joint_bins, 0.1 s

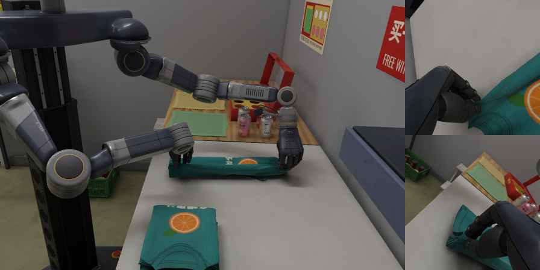R joints -18 56 -70 65 95 -67 -68, 258 245 855, -15 16 -98, -68 70 22, 0, tips 16 38 125, 22 53 126, 7 52 127, -13 48 122, -27 49 110. L joints 62 66 -64 48 77 -80 -69, 521 498 855, -12 19 -97, -68 70 22, 0, tips 15 -39 125, 21 -54 126, 3 -52 126, -13 -47 122, -27 -49 109. Torso joints 571. Base. Camera 958 -424 1420, -60 68 -42, 74 67 4

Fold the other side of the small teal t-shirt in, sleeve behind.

130 127 128 126 128 127 124 1 128 128 128 128 128 128 128 128 128 128 128 128 128 128 128 125 128 127 126 127 130 129 1 128 128 128 128 128 128 128 128 128 128 128 128 128 128 128 128 128 128 128
